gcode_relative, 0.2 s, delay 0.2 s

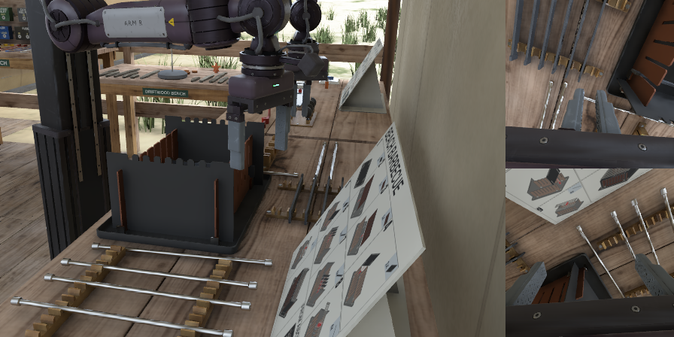R 596 -144 221, 0 0 -100, 0 -100 0, 110. L 464 201 202, 0 0 -100, -80 -61 0, 14. Base. Camera 1005 -745 457, -54 77 -34, 81 58 2

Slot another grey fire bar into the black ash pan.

T1 G91 G1 X0.0 Y1.1 Z0.2
T2 G91 G1 X12.5 Y-17.6 Z-27.8 A0.0 B0.1 C-4.6 S20.2
